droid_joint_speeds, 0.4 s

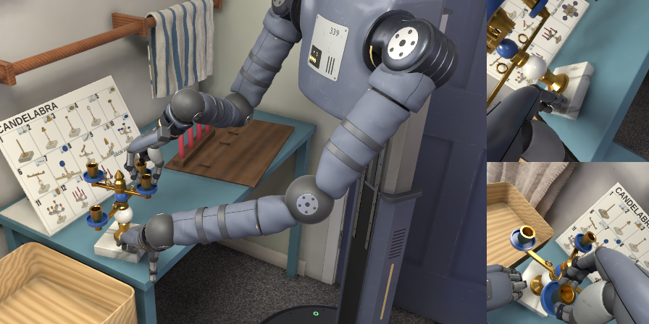R joints 21 12 -38 110 -13 -108 69, 496 -136 222, 0 1 -100, 79 -61 0, 20, tips 15 29 124, 24 63 125, 7 63 125, -10 42 56, -22 42 51. L joints 33 0 -42 47 67 -48 -78, 533 -66 36, 11 -15 -98, -11 98 -16, 96, tips 15 12 123, 21 -106 124, 4 -106 125, -13 -107 122, -28 -104 102. Torso joints 847. Base. Camera 735 935 882, -36 -79 -49, -91 40 3

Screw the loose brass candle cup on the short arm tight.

[-0.04, 0.44, -0.01, 0.25, 0.63, 0.62, -0.68, 0.72, -0.007, -0.040, 0.007, 0.002, 0.022, 0.003, 0.000, 0.023, 0.006, 0.001, -0.003, 0.000, 0.000, 0.000, 0.000, 0.00, 0.00, 0.00, 0.01, -0.01, 0.00, 0.01, 0.00, 0.000, 0.000, 0.000, 0.000, 0.000, 0.000, 0.000, 0.000, 0.000, 0.000, 0.000, 0.000, 0.000, 0.000, 0.000, -0.001, 0.000, 0.000, 0.000]
